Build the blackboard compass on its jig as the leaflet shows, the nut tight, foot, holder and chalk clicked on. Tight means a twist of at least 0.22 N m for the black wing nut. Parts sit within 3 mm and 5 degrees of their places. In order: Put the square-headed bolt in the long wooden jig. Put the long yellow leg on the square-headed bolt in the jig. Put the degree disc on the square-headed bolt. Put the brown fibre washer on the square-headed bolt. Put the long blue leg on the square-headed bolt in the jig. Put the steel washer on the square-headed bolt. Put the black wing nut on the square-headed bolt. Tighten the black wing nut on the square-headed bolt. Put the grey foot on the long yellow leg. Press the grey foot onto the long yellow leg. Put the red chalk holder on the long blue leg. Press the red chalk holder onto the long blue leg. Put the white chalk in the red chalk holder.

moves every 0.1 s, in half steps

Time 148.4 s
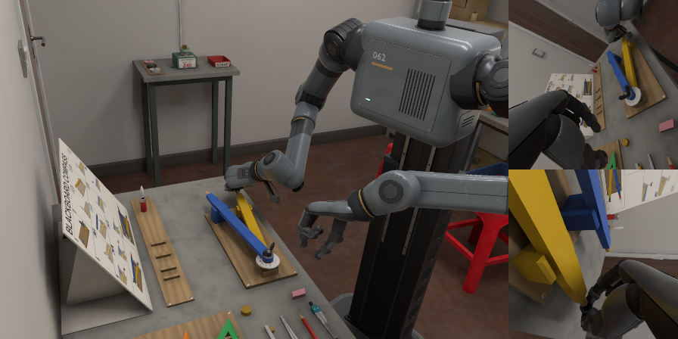C529 R499688547495568573400501492004t517532623i525560625m506545564r486543556e557627595 L541650429465590476572509431014t517475624i525432625m506457574r487460566e656586394

R500502489504502501500
R502500488
R504500489
R504500491
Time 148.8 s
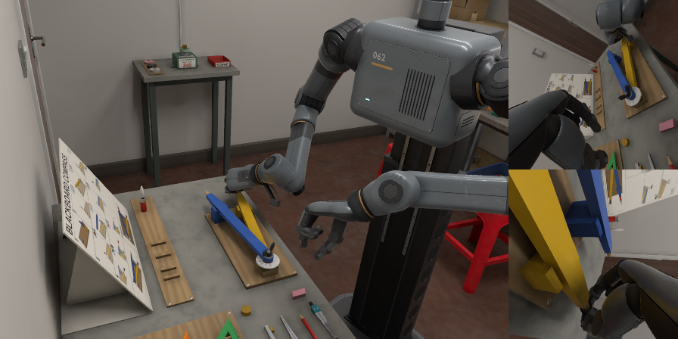C529 R499688545495567574400500493004t517532623i525560625m506545564r486543556e557629592 L541650429465590476572509431014t517475624i525432625m506457574r487460566e656586394

R502498490
R502498488
R502500488
R504500489
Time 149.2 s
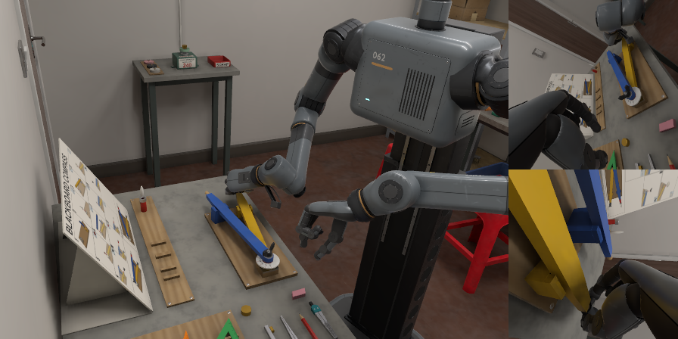C529 R500688543495567574400500493004t517532623i525560625m506545564r486543556e557630590 L541650429465590476572509431014t517475624i525432625m506457574r487460566e656586394

R504500491
R502500494
hold
L500500500
hold
Rt501506498i499494498
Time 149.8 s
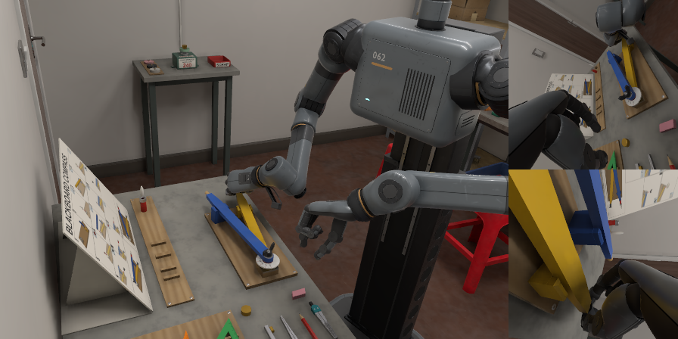C529 R500688542495567574400500493004t517532623i525561625m506545564r486543556e557631589 L541650429465590476572509431014t517475624i525432625m506457574r487460566e655586394

R501498496t501502500i500498500
Rt500499500i500501500
Rt500498500i500501500
Rt500498500i500502500
Rt500497500i500502500
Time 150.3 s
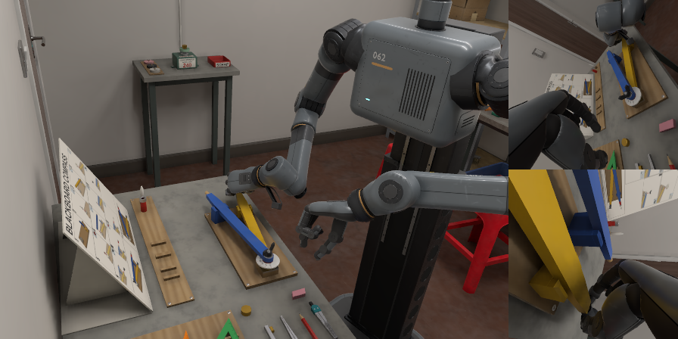C529 R500688541495567574400500493007t516530623i525563625m506545564r486543556e557631589 L541650429465590476572510431014t517475624i525432625m506457574r487460566e656586394

Rt500495500i500505500m500500502r500499502
Rm500500506r500499505
Rm500498507r500499505
Rt500498500m500499507r500499505
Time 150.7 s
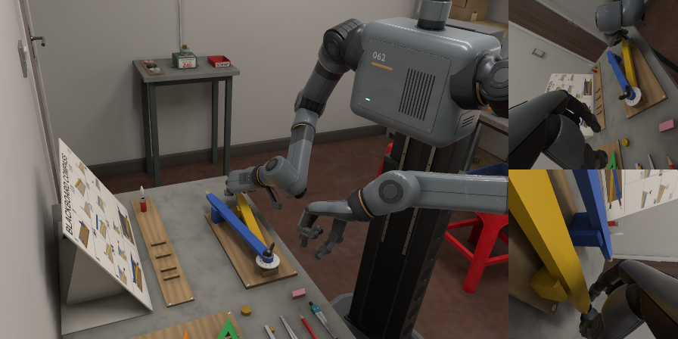C529 R500688541495567574400500493013t516526623i525567625m506543570r487541561e556631589 L541650429465590476572509431014t517475624i525432625m506457574r487460566e656586394

Ri500501500m500500505r500499505
Rr500499505
R500494496m500501502
R497482484496500499500
